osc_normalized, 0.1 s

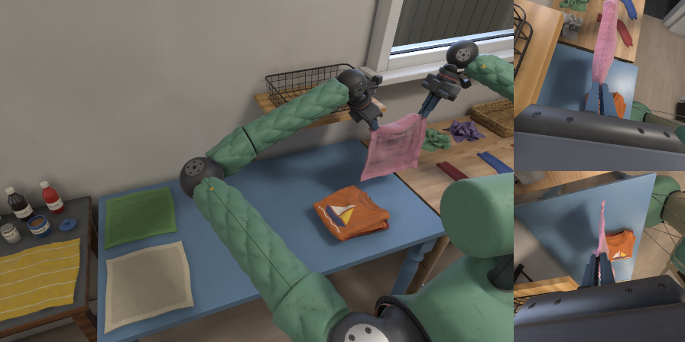R 654 -433 1121, 0 37 -93, -100 1 0, 6. L 655 -223 1121, 0 -59 -81, -100 0 0, 4. Base. Camera -77 487 1714, 72 -29 -64, -38 -93 -1

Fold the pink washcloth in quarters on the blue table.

[0.000, 0.000, 0.000, 0.000, 0.000, 0.000, 0.87, 0.000, 0.000, 0.000, 0.000, 0.000, 0.000, 1.00, 0.000, 0.000, 0.000]
